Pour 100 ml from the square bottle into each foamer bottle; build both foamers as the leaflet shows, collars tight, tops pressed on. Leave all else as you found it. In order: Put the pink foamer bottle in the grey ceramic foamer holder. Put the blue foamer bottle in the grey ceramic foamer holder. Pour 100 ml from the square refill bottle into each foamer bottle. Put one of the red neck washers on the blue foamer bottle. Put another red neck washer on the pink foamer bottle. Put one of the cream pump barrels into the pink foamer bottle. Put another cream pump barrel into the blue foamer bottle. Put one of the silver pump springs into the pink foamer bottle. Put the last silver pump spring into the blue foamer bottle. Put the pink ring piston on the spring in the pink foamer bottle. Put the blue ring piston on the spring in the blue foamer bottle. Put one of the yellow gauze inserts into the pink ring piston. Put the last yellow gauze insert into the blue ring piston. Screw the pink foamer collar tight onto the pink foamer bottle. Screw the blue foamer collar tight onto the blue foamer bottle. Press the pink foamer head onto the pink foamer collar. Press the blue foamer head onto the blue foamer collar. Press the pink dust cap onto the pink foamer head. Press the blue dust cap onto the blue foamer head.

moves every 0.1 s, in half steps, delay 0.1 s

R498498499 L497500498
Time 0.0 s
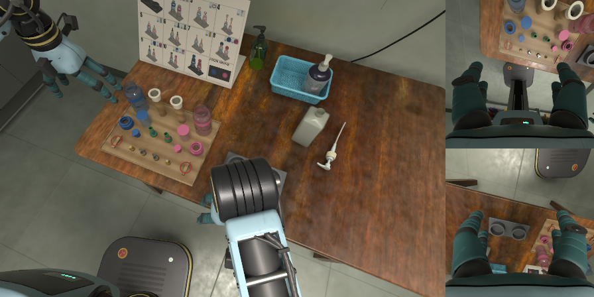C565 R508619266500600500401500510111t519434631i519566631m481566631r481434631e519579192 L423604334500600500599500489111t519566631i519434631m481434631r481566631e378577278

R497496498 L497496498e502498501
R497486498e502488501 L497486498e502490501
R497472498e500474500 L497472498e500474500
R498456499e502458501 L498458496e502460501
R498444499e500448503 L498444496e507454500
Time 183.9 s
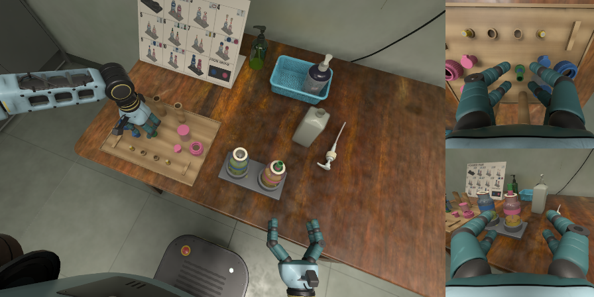C565 R546645263502507600600500498081t518451631i519549631m481549631r481451631e528609141 L438659339500600500407500536028t519522631i519478631m481478631r481522631e383575295

L500538500502500499500t500497499i500505498m500505499r500496499
L499526498t500501500i500499500m500499500r500501500
L499512498t500497499i500505499m500504499r500496499
Lt500500501i500498501m500499501r500501501
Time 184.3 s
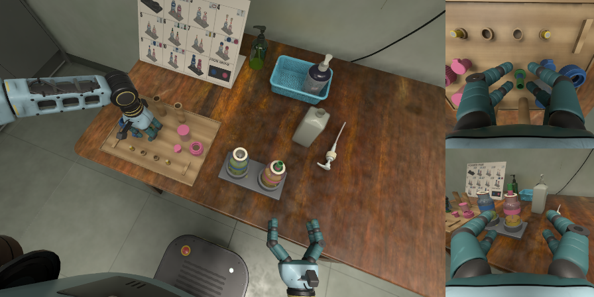C565 R547645263502507600600500498081t518451631i519549631m481549631r481451631e528609141 L438665339500600500407500536022t519520630i519482630m481481630r481519630e384577296

Lt500497501i500503501m500503501r500497501
Lt500497501i500503501m500503501r500497501
Lt500495500m500505500r500496500
Lt500499500i500501500m500501500r500499500
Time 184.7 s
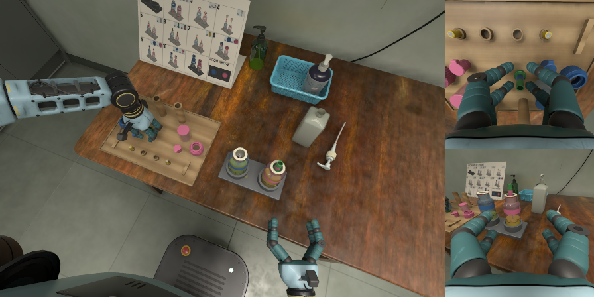C565 R547645263502507600600500498081t518451631i519549631m481549631r481451631e528609141 L438665339500600500407500536016t519517631i519484631m481483631r481517631e384577296

Lt500496499i500506498m500506498r500494498
Lt500498500i500502500m500502500r500497500
Lt500497499i500504499m500505499r500496499
Lt500495498i500507497m500509497r500492497
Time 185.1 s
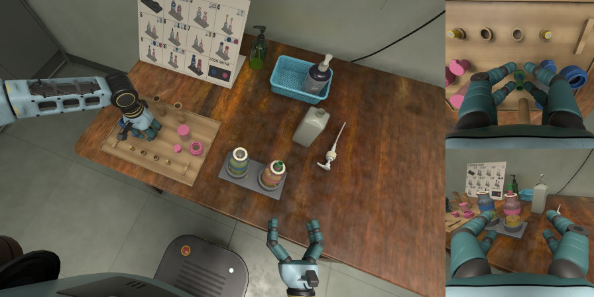C565 R546645263502507600600500498081t518451631i519549631m481549631r481451631e528609141 L438665339500600500407500536009t519513631i519488630m481486631r481514631e384577296

L501496498t500493497i500511495m500513495r500488495
L501476498i500509496
L505454496i500505498e493480496
L522430491500496500500t500505503i500492504m500500501r500499501
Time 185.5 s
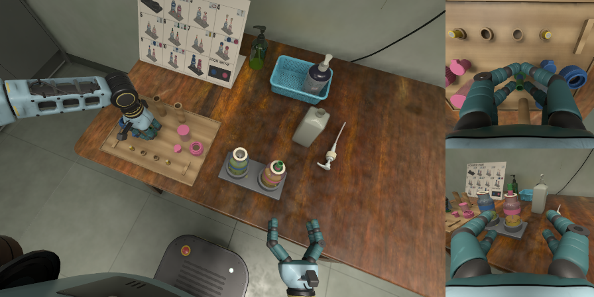C565 R547645263502507600600500498081t518451631i519549631m481549631r481451631e528609141 L438664339500600500407500536000t519508629i519495627m481487631r481514630e383576296

L543420485500490500500
L574426475500486500500t500504502i500493503
L597440468498482501500m500502499r500497500
L610450462498478501500e559478536
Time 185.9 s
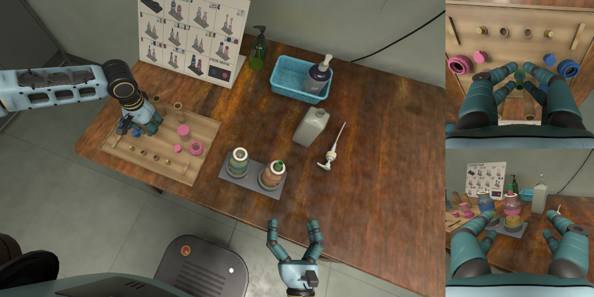C565 R546645263502507600600500498081t518451631i519549631m481549631r481451631e528609141 L446651336500600501405500530008t519513631i519488631m481485632r481515632e386572298

L614454461500478500500r500497499e572478539
L614452461500478500500m500503499e576474536
L613454459499478498500r500497498
L614452461499476498500r500497498
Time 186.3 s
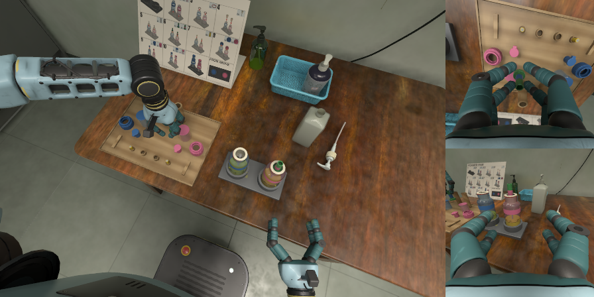C565 R547645263502507600600500498081t518451631i519549631m481549631r481451631e528609141 L466643330499600500402499518009t519513631i519488631m481486632r481514632e399568304

L614454461499476498500m500504499r500496499
L614454461500478500500r500496499
L614454461499478498500m500504498e596478515
L613454459499478498500
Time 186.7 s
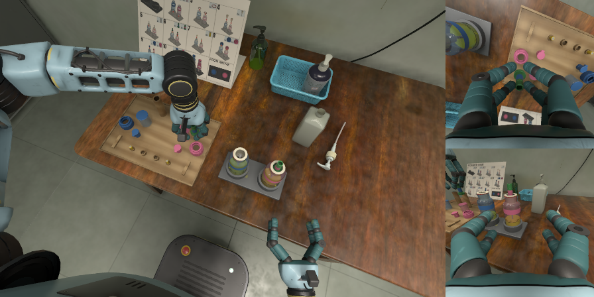C565 R547645263502507600600500498081t518451631i519549631m481549631r481451631e528609141 L485636324499600500400499504009t519513631i519487631m481486632r481514632e415565308

L611454460501478498500m500505498
L607454461501478498500
L598460466500480500500r500495498
L577480472499484498500
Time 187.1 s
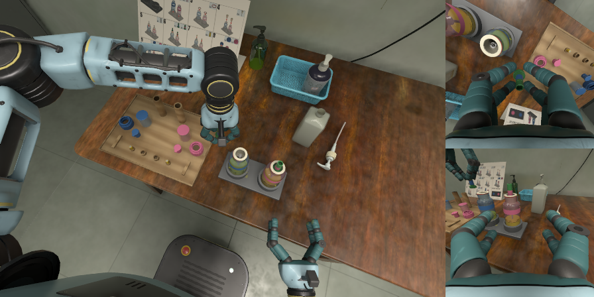C565 R547645263502507600600500498081t518451631i519549631m481549631r481451631e528609141 L504628318500600500400500491009t519513631i519487631m481486631r481514632e432562308

L551500482e550498491
L526508490501496498500m500506499
Lr500495498
hold
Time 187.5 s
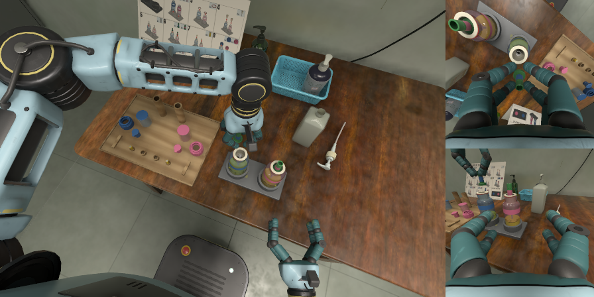C565 R547645263502507600600500498081t518451631i519549631m481549631r481451631e528609141 L514627315500600500401500485009t519513631i519487631m481486631r481514631e438562307

L498500499m500506498
Lr500494498
hold
Lm500506497
